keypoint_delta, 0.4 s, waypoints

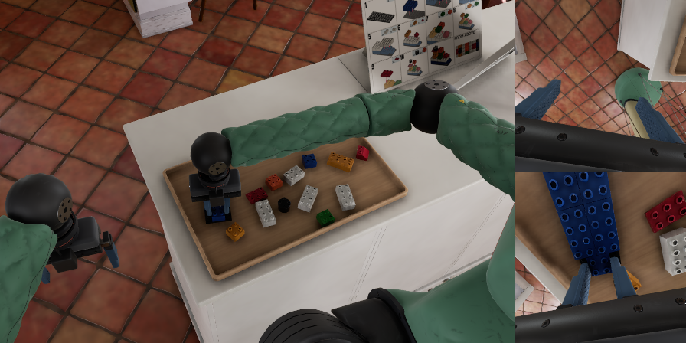R -86 989 632, 0 100 0, 99 0 15, 30. L -309 802 387, 0 100 0, 97 0 26, 110. Base. Camera 1033, 1 80 60, 100 -1 0

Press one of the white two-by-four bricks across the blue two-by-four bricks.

R512485501500501498500501500 L499501501500499499500500499 B500500500
